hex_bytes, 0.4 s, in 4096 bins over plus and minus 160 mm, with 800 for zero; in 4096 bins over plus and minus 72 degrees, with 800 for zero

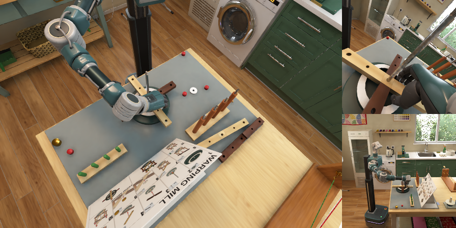R -22 657 341, 3 99 13, 76 -11 64, 42, tips 15 18 125, 21 75 126, 4 75 125, -12 76 122, -28 78 110. Base. Camera 726, 8 91 41, 100 -9 0

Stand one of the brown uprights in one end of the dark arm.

7D78445BB8037F880EA2180280E7FA8007E28007FF7E97FB8007EC8008007EB800800800800
